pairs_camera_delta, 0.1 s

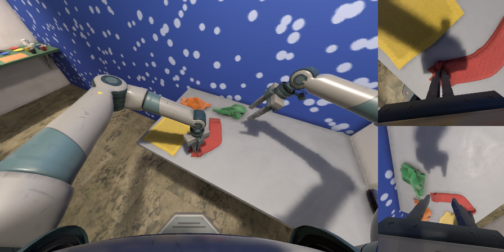R 340 -74 688, -33 40 85, -33 80 -51, 70. L 39 143 744, 0 66 75, 87 -37 32, 7. Base. Head 0 49. Camera 670, 0 -66 -75

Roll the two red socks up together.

R: position x=+0 y=+0 z=+0 rotation rx=-0.1 ry=+0.0 rz=+0.0 | L: position x=+3 y=-10 z=-6 rotation rx=-0.1 ry=-0.4 rz=-0.3 grip=-1 | base forward=+0 left=+0 turn_left=+0.0
